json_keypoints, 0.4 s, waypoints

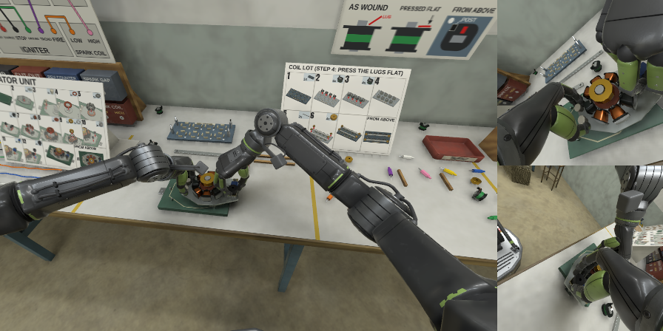R 497 -3 876, 0 1 -100, -19 98 0, 16, tips 14 30 124, 25 60 126, 5 63 125, -10 43 56, -22 42 51. L 544 135 852, -1 1 -100, -99 16 1, 34, tips 15 -22 124, 24 -68 125, 7 -74 125, -10 -43 56, -22 -42 51. Base. Head -6 46. Camera 106 -7 1375, 69 -7 -72, -10 -100 0
{"right": {"points": [496.7, -3.1, 996.5, 500.6, -20.3, 876.4, 493.7, 15.3, 876.6], "thumb": [14.1, 30.2, 124.3], "index": [24.5, 59.9, 125.5], "middle": [5.3, 63.2, 125.1], "ring": [-10.4, 42.6, 55.8], "little": [-22.1, 42.1, 50.5]}, "left": {"points": [545.0, 134.1, 972.3, 516.9, 139.3, 852.6, 570.3, 130.6, 851.9], "thumb": [15.3, -21.9, 124.0], "index": [24.1, -67.9, 124.9], "middle": [6.7, -74.0, 125.4], "ring": [-10.2, -43.0, 55.9], "little": [-22.0, -41.9, 50.7]}, "base": [0.0, 0.0, 0.000], "head": [-0.099, 0.799]}

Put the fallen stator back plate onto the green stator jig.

{"right": {"points": [500.6, 35.4, 1000.1, 502.9, 25.0, 880.1, 500.1, 46.3, 880.1], "thumb": [18.1, 55.2, 116.3], "index": [21.0, 44.0, 119.0], "middle": [6.0, 52.0, 120.4], "ring": [-10.6, 42.8, 55.6], "little": [-21.4, 41.2, 51.0]}, "left": {"points": [556.6, 170.0, 975.1, 536.9, 174.8, 855.2, 575.4, 166.1, 855.1], "thumb": [17.0, -45.2, 117.3], "index": [22.4, -59.2, 122.7], "middle": [6.4, -57.2, 118.7], "ring": [-9.9, -42.9, 55.2], "little": [-21.3, -41.3, 51.2]}, "base": [0.0, 0.2, 0.000], "head": [-0.099, 0.801]}
